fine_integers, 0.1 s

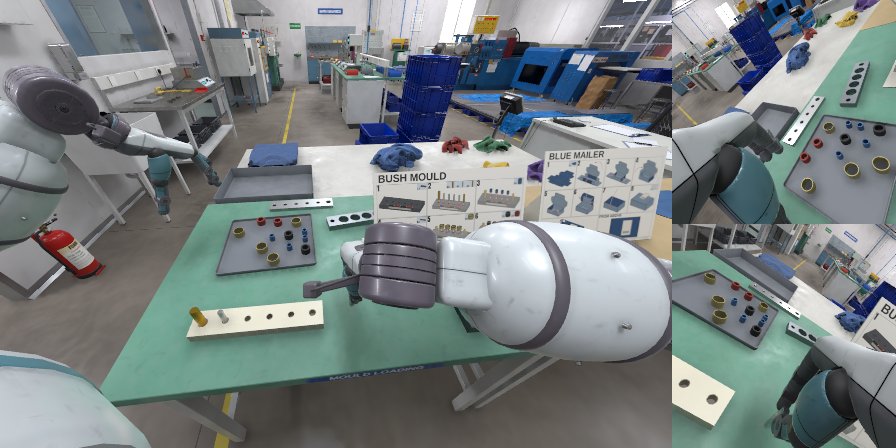R 491 124 958, 0 1 -100, 86 50 1, 0, tips 22 44 153, 25 71 155, 9 55 79. L 497 568 1081, 0 0 -100, -100 0 0, 119, tips 21 14 152, 30 -130 154, 6 -130 154. Base. Head 26 39. Camera 222 37 1375, 70 33 -64, 43 -90 0
49086,12437,95768,15623,27240,108,0,2150,4383,15293,2451,7080,15461,873,5528,7885,49722,56828,108112,22212,-22216,49,11900,2138,1355,15192,2989,-12960,15360,577,-13011,15448,0,0,0,4470,6893

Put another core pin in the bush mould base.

51954,7374,95868,15647,27213,65,0,2322,5488,14985,2605,6080,15132,873,5535,7882,49710,56818,108115,22213,-22215,4,11900,2138,1355,15193,2989,-12960,15360,577,-13011,15448,-1,-5,1,4470,6893
